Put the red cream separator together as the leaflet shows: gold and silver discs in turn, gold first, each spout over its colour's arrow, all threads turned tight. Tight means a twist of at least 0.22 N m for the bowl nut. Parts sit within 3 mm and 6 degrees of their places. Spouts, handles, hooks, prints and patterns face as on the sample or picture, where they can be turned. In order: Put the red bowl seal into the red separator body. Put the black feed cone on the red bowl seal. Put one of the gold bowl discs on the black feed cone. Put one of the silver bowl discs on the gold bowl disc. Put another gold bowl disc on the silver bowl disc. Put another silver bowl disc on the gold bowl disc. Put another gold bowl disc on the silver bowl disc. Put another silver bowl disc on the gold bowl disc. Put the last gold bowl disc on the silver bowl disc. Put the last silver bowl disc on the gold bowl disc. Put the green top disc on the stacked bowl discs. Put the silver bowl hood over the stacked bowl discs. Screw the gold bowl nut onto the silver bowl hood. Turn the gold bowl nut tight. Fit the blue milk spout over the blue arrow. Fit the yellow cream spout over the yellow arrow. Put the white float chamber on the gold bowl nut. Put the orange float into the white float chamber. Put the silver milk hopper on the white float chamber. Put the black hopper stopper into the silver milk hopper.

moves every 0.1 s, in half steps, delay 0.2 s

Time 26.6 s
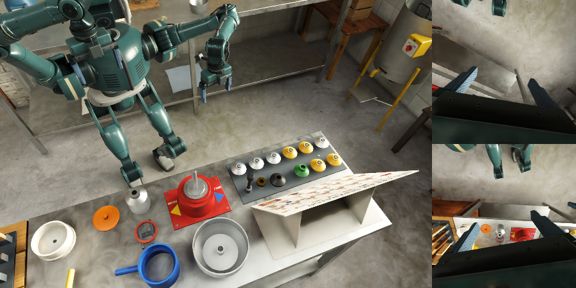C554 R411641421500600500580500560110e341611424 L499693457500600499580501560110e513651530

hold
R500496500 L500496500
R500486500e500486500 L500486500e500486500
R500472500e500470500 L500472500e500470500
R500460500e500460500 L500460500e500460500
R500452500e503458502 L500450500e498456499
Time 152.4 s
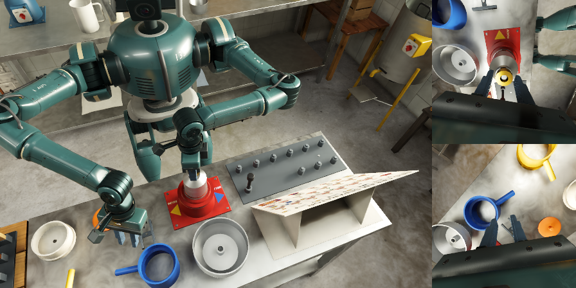C554 R440693309495597475402500518028e377614351 L482678358500600500487500599045e546633395

L500498500500394500500
L502500501500392500500
L500502500498392499500
L500500500498394499500
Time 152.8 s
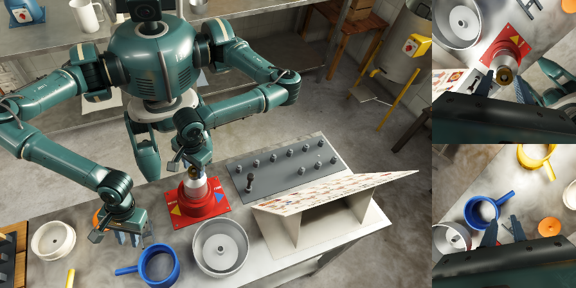C554 R440693309495597475402500518028e377615351 L482678358500600501412500548045e546629396

L500500500498390499500
L500500500498392499500
L500500500500394500500
L500500500500392500500
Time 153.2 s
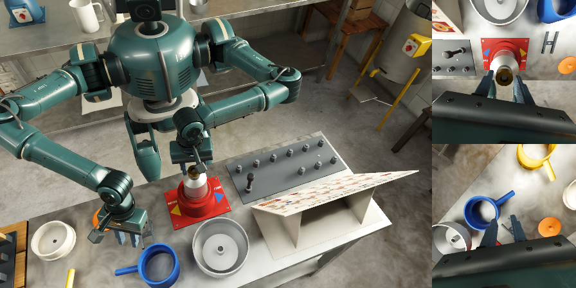C554 R440693309495597475402500518028e377615351 L482678358500600500402500478045e546628396

L500500500498392499500
L500500500498392499500
L500500500500392500500
L500500500500404500500
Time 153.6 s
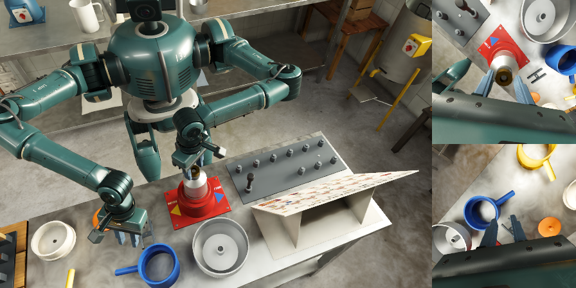C554 R440693309495597475402500518028e377615351 L482678358500600500451500413045e546626397

L500500500498424499500e499484502
L500500500498450499500
L500500500500478500500
hold
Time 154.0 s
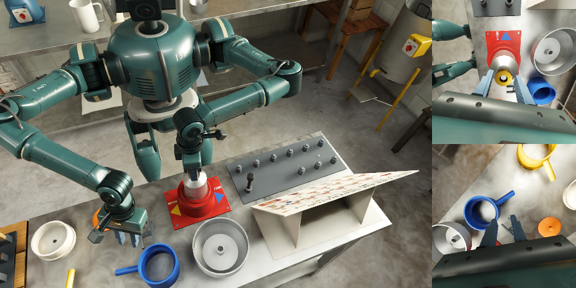C554 R440693309495597475402500518028e377614351 L482678358500600500517500401045e546622397

hold
L500500500500500500460
L500500500500500500460
L500500500500500500460
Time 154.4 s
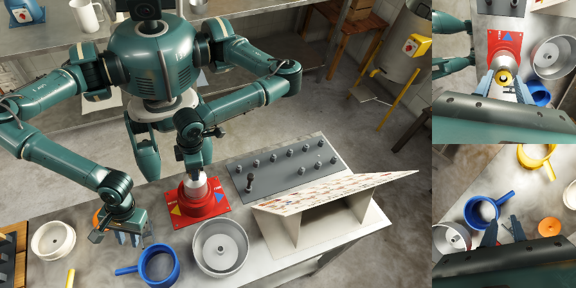C554 R440693309495597475402500518028e377614351 L482678358500600500519500402044e546622397

hold
L500500500500510500500
L500502500500526500500
L500502500500550500500
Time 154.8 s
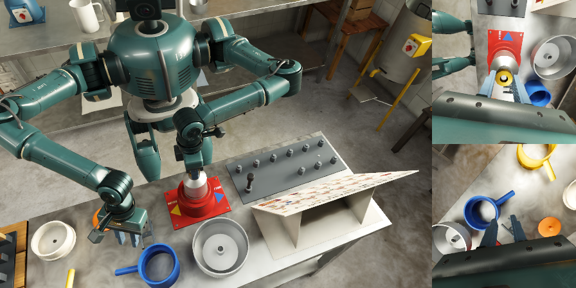C554 R440693309495597475402500518028e377614351 L482678358500600501518501402035e546622397

L500502500502582501500
L500502500502602501500
L500502500502608501500
L500502500502610501500
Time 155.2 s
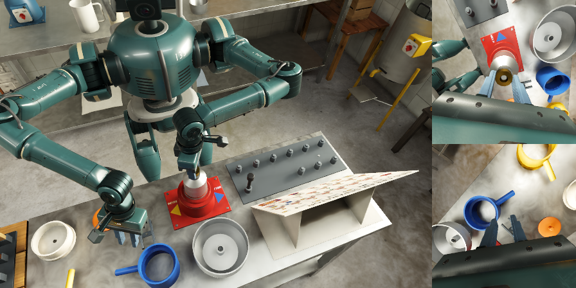C554 R440693309495597475402500518028e377614351 L482678358500600500471500404035e546624397

L500502500502608501500
L500502500503608499500
L500502500503608499500
L500502500502610501500
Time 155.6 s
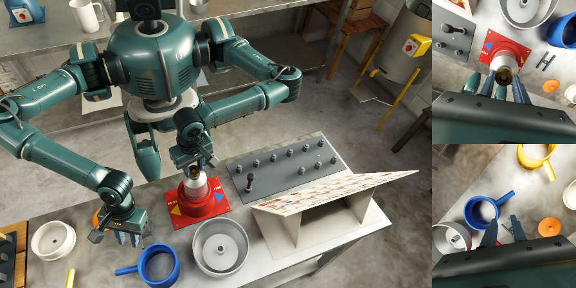C554 R440693309495597475402500518028e377614351 L482678357500600500410500457035e546627396

L502502501500610500500
L502502501500608500500
L502502501502606501500
L502502501503608499500
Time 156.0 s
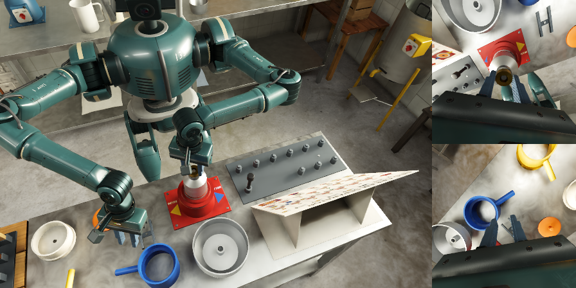C554 R439693309495597475402500518028e377614351 L482678357500600500407500538035e546629396

L502502501503608499500
L502502501502608501500
L503500499502610501500
L503500499503608499500
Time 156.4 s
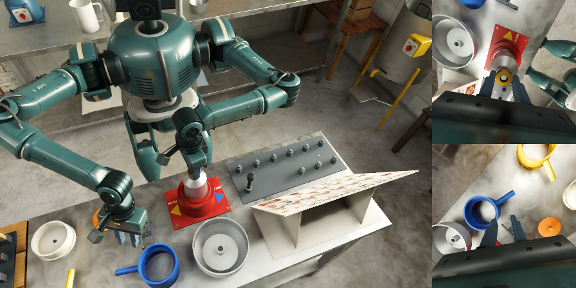C554 R439693309495597475402500518028e377614351 L482678358500600500465501594035e546631395

L503500499503606499500
L503500499503608499500
L503500499503610499500
L503500499504608498500
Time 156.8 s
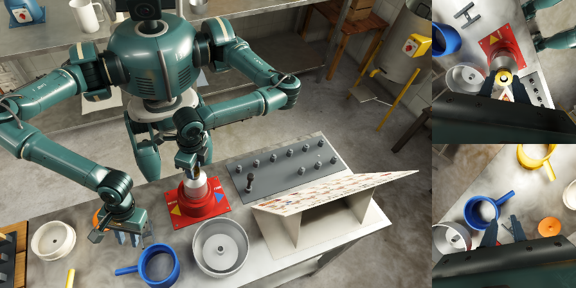C554 R440693309495597475402500518028e377614351 L482678358500600499546501589035e547633395

L501500498502608497500
L501500498501608498500
L501500498501610498500
L501500498501610498500
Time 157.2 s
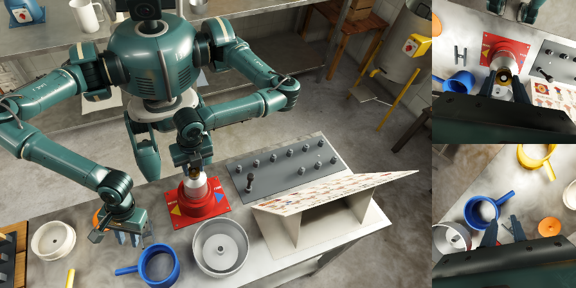C554 R440693309495597475402500518028e377614351 L482678358499600500596501526035e546635395

L501500498501608498500
L501500498500596500500
L499500497500578500500
L499500497500550500500
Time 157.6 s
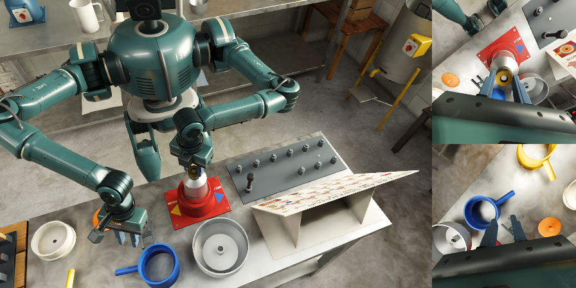C554 R440693309495597475402500518028e377614351 L482678358500600500581500441035e546636395

L499500497500520500500
hold
L499500497500500500500
hold
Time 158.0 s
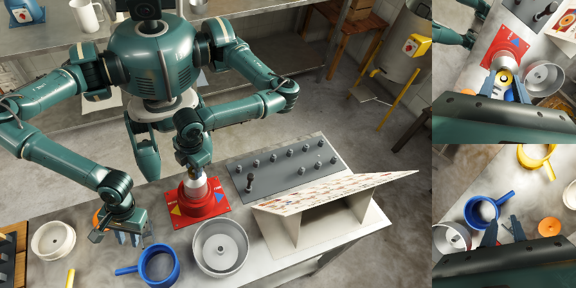C554 R440693309495597475402500518028e377614351 L482678358500600500565500424035e546636395

hold
L499500497500500500510
hold
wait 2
L499500502500490500500
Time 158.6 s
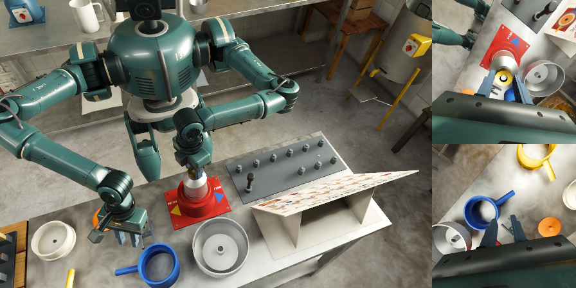C554 R440693309495597475402500518028e377614351 L482678357500600500564500424045e546636395

L499500502500474500500
L500500500500450500500
L500500500500418500500
L500500500498398499500
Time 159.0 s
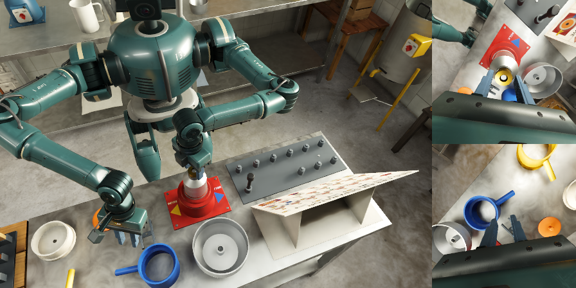C554 R440693309495597475402500518028e377614351 L482678358500600501571500430045e546636395

L500500500498392499500
L500500500497392501500
L500500500497390501500e505490503
L502500501500392500500
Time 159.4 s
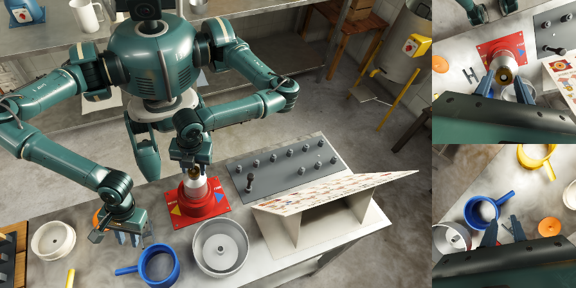C554 R440693309495597475402500518028e377614351 L482678357500600500600500504045e546635395

L500500500500392500500
L500500500498392499500
L500500500498390499500
L500500500500392500500
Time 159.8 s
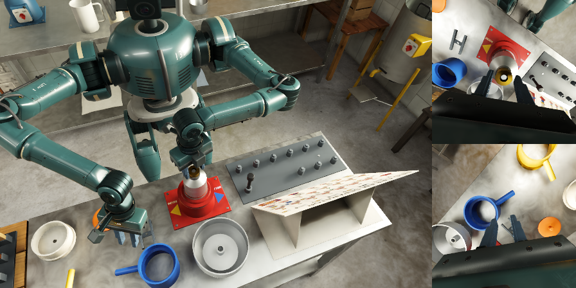C554 R440693309495597475402500518028e378614351 L482678358500600500573500569045e546634395

L500500500500392500500e499486502
L500500500498392499500
L500498500498392499500
L500498500498392499500
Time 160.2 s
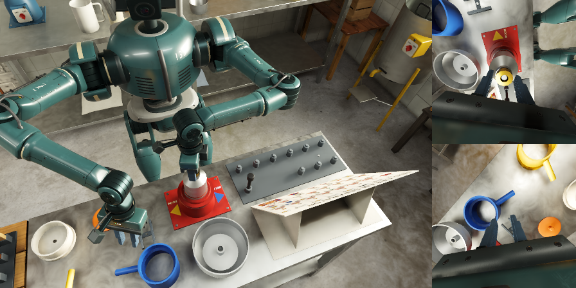C554 R440693309495597475402500518028e378614351 L482678358500600501497499600045e546632395

L500500500498394499500
L500500500498394499500
L500500500498392499500
L500500500497392501500
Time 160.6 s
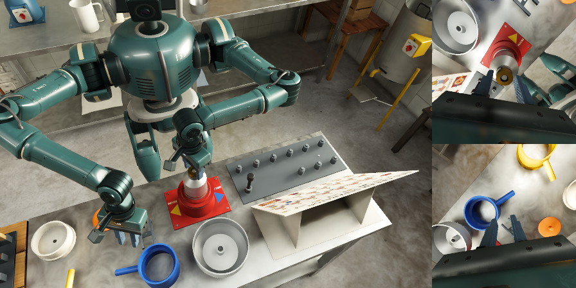C554 R440693309495597475402500518028e377615351 L482678358501600500418500558045e546630396

L500500500497392501500
L500500500500392500500
L500500500500392500500
L500500500498392499500
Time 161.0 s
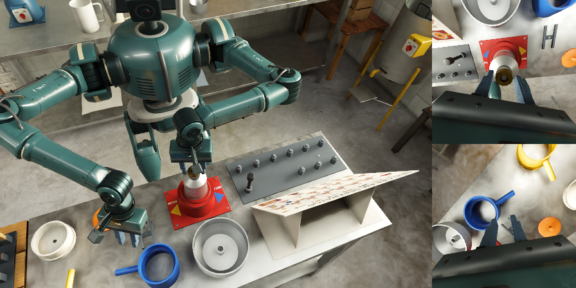C554 R440693309495597475402500518028e377615351 L482678358500600500401500489045e546628396

L500500500498392499500
L500500500500392500500
L500500500500390500500e499484502
L500500500498402499500
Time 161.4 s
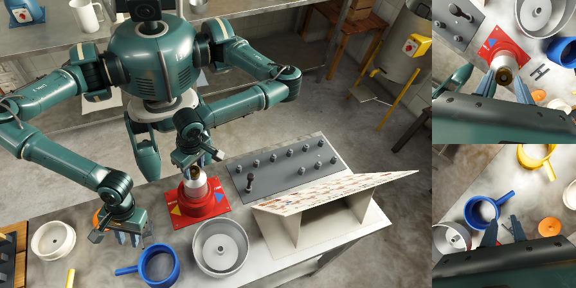C554 R440693309495597475402500518028e377615351 L482678358500600500440500420045e546626396

L500500500498424499500
L500502500500450500500
L500500500500478500500
hold
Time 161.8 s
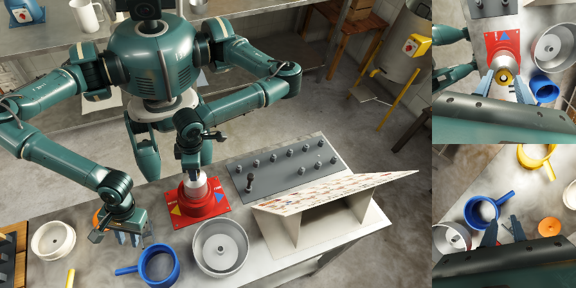C554 R440693309495597475402500518028e377614351 L482678358500600500509500400045e546624397

hold
L500500500500502500460
L500500500500500500460
L500500500500500500460
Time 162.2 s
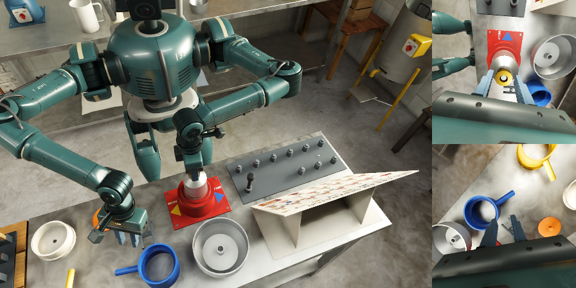C554 R440693309495597475402500518028e378614351 L482678358500600500519500402045e546623397

hold
L501500498500510500500
L501502498500524500500
L500502500500550500500
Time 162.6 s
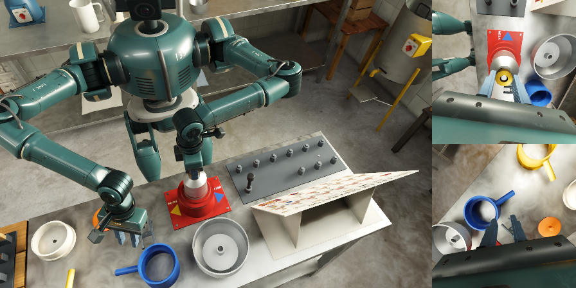C554 R440693309495597475402500518028e378614351 L482678358500600500518500402035e546623397

L500502500502582501500
L500502500502602501500
L500502500502608501500
L500502500502608501500
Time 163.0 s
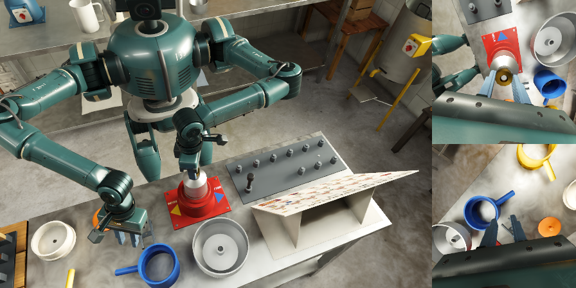C554 R440693309495597475402500518028e377614351 L482678358500600500480500402035e546625397

L500502500503608499500
L500502500503608499500
L500502500503610499500
L500502500501608498500
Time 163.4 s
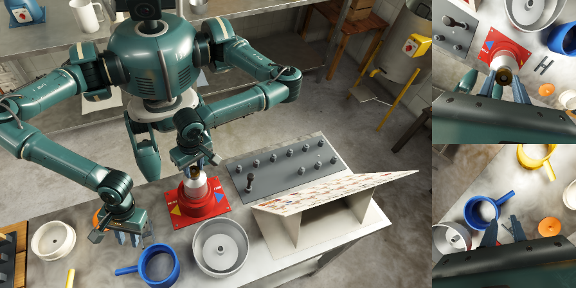C554 R440693309495597475402500518028e377614351 L482678358500600500409500458035e546628396

L500502500500608500500
L502502501502608501500
L502502501502608501500
L502502501502608501500
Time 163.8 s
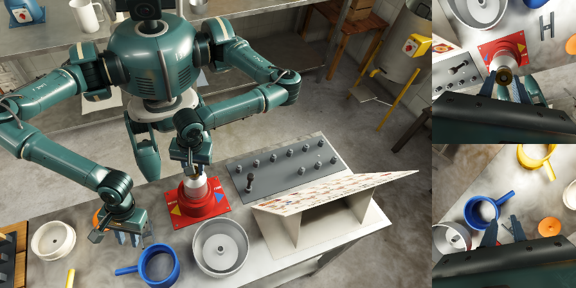C554 R440693309495597475402500518028e377614351 L482678358500600500404500529035e546630396

L502502501503610499500
L502502501503606499500
L503500499503608499500
L503500499504608501500
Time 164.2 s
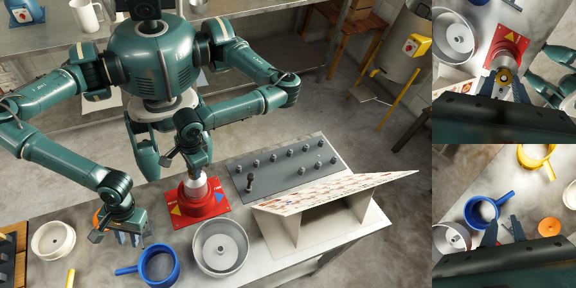C554 R439693309495597475402500518028e377614351 L482679358500600500457500590035e546632395

L503500499504608501500
L503500499503608499500
L501500498503608499500
L501500498503608499500
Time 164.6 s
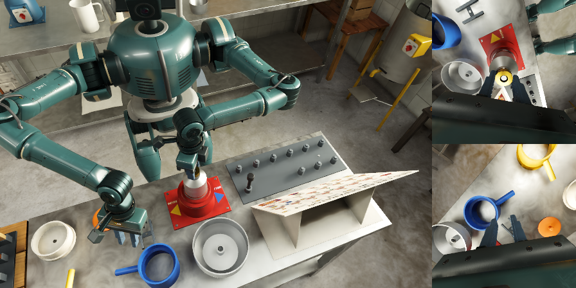C554 R439693309495597475402500518028e377614351 L482679358500600500536500593035e546634395

L501500498501608498500
L501500498501608498500
L501500498501608498500
L501500498501608498500
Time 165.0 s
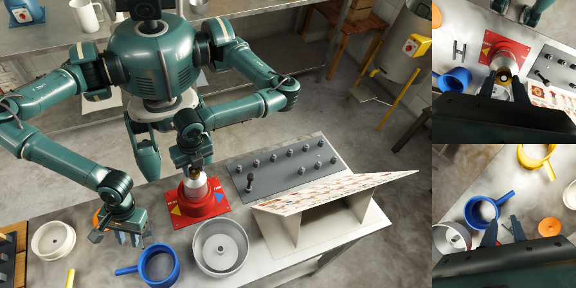C554 R440693309495597475402500518028e378614351 L482679358500600500597500526035e546635395

L501500498500608500500
L501500498500596500500
L501500498500578500500
L501500498500550500500
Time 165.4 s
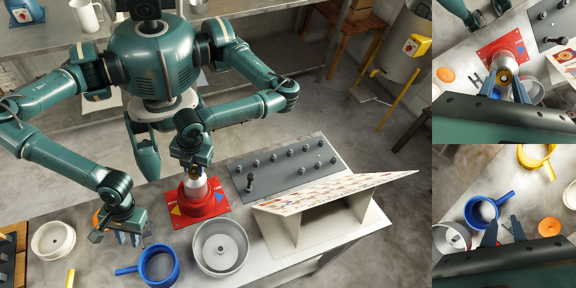C554 R440693309495597475402500518028e377614351 L482679358500600500590500456035e546636395

L501498498500522500500
hold
hold
L500498500500500500510
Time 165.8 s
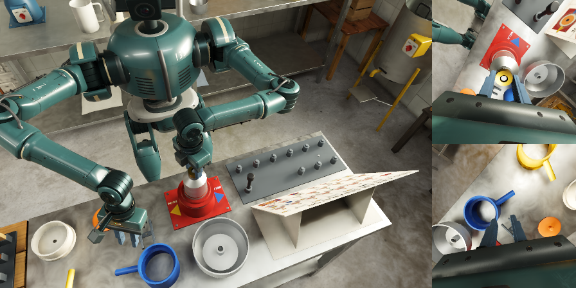C554 R440693309495597475402500518028e377614351 L482679358500600500565500424035e546636395

hold
hold
hold
hold
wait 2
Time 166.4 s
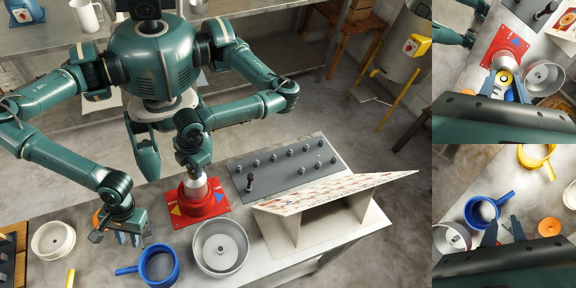C554 R440693309495597475402500518028e377614351 L482679358500600500565500424039e546636395

hold
L500502500502496501500
L500502500500482500500
L500500500500464500500
L500500500500434500500
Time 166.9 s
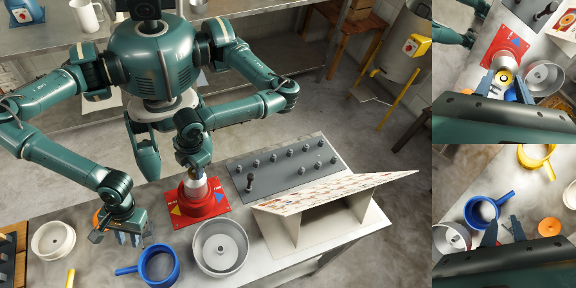C554 R440693309495597475402500518028e377614351 L482679358500600500566500425045e546636395

L500500500498408499500
L500500500498396499500
L500500500500394500500
L500500500500392500500e502492501
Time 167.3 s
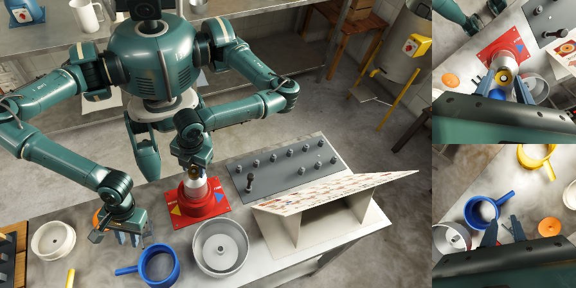C554 R440693309495597475402500518028e377614351 L482679358500600500593500464045e546636395

L500500500498392499500
L500500500498394499500
L500502500500392500500
L500500500500392500500
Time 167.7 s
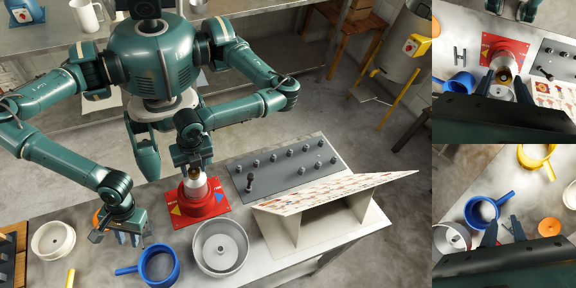C554 R440693309495597475402500518028e378614351 L482679358500600500590500543045e546634395

L500500500498392499500e499486502
L500500500498392499500
L500498500497394501500
L500498500497394501500
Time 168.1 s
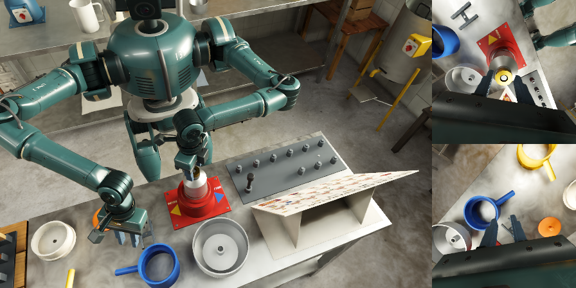C554 R440693309495597475402500518028e378614351 L482679358500600501529499596045e546633395

L500500500500394500500
L500500500500392500500
L500500500498396499500
L500500500498414499500
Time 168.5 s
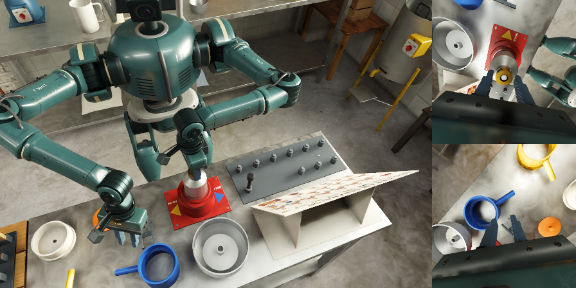C554 R440693309495597475402500518028e377615351 L482679358500600500450500587045e546631396

L500500500500438500500
L500500500500464500500
hold
hold
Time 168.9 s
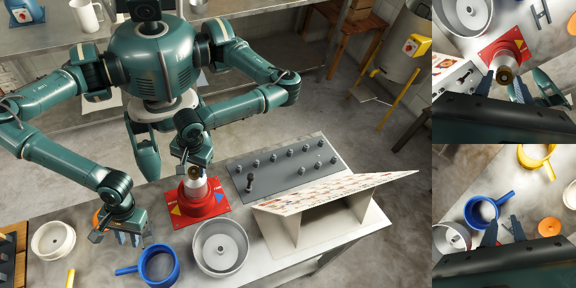C554 R440693309495597475402500518028e377615351 L482679358500600500408500538045e546630396

L500500500500502500460
L500500500500500500460
L500500500500500500460
L501500498500500500465
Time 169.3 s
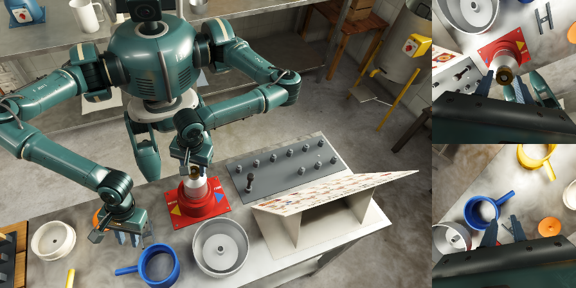C554 R440693309495597475402500518028e377615351 L482679358500600500406500533044e546630396

L501500498500502500500
L501502498500516500500
L501504498500536500500
L501504498500568500500
